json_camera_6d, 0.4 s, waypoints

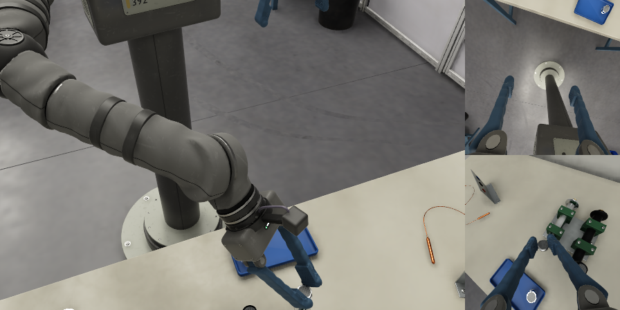R 110 204 627, 56 76 34, -48 63 -61, 22. L 117 -282 807, 0 69 72, -89 32 -31, 124. Camera 698, 0 -69 -72
{"right": {"position": [0.110, 0.204, 0.627], "rotation": [0.675, -0.176, -0.717, -0.483, 0.629, -0.609], "gripper": 0.022}, "left": {"position": [0.117, -0.282, 0.807], "rotation": [0.448, 0.645, -0.619, -0.894, 0.324, -0.309], "gripper": 0.124}}

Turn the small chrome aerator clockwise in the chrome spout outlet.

{"right": {"position": [0.110, 0.205, 0.628], "rotation": [0.250, 0.079, -0.965, -0.945, 0.237, -0.226], "gripper": 0.014}, "left": {"position": [0.117, -0.281, 0.806], "rotation": [0.447, 0.645, -0.620, -0.894, 0.324, -0.309], "gripper": 0.124}}
